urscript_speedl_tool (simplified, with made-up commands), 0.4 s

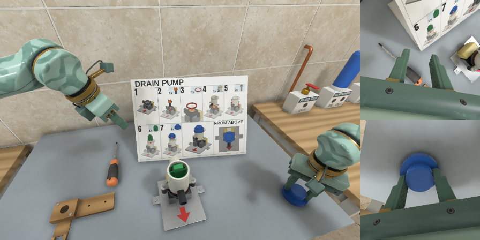R 358 457 228, -1 100 0, -82 -1 58, 43. L -181 290 355, 29 91 30, 73 -1 -68, 35. Base. Head 8 39. Camera 487, 0 63 78, 100 0 0

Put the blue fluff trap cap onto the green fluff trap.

right: speedl(in_tool([0.002, 0.002, -0.027, 0.00, 0.00, 0.00]), a=5)
right: rq_move(180)
left: speedl(in_tool([0.000, 0.000, 0.000, 0.00, 0.00, 0.00]), a=5)
left: rq_move(174)
set_base([0.000, 0.000, 0.000])
set_head([0.00, 0.00])
